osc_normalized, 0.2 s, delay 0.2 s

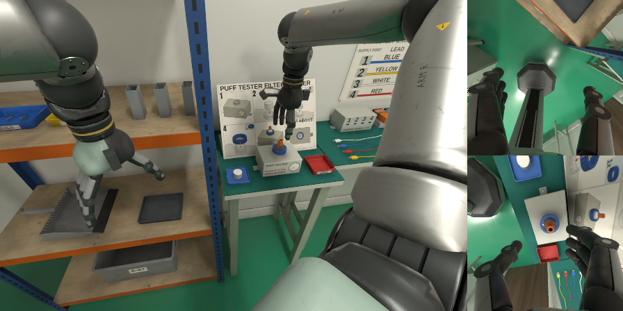R 448 -607 191, 0 -1 -100, 75 -66 0, 73, tips 0 -48 145, 23 42 146, 0 42 146, -23 42 146. L 477 -89 237, 0 0 -100, 0 -100 0, 126, tips 0 76 145, 23 -74 147, 0 -74 147, -23 -74 147. Base. Camera 117 -61 567, 57 -52 -63, -68 -73 0

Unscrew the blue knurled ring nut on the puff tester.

[0.018, -0.012, -0.044, 0.007, 0.010, -0.137, -0.06, 0.000, -0.051, 0.000, 0.000, 0.046, 0.000, 0.000, 0.046, 0.000, 0.000, 0.046, 0.000, 0.000, 0.000, 0.000, 0.000, 0.000, 0.000, -1.00, 0.000, 0.000, 0.000, 0.000, 0.000, 0.000, 0.000, 0.000, 0.000, 0.000, 0.000, 0.000, 0.000, 0.000, 0.000]
